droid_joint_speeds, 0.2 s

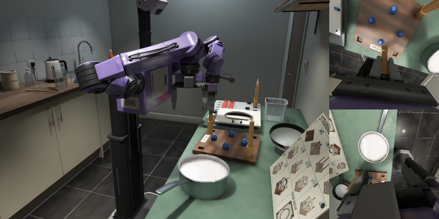R joints 154 72 50 113 66 131 -117, 410 -345 303, 0 0 -100, -96 -29 0, 94. L joints 119 13 76 99 -34 -96 -59, 413 -36 206, 0 1 -100, 22 -98 -1, 20. Torso joints 765. Base. Camera 684 -1131 578, -40 86 -32, 91 42 -2

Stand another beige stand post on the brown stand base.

[0.00, 0.00, 0.00, 0.00, 0.00, 0.00, 0.00, 0.00, -0.22, -0.60, 0.04, -0.42, -0.12, 0.08, -0.32, 1.00, 0.000, 0.000, 0.000, 0.00]
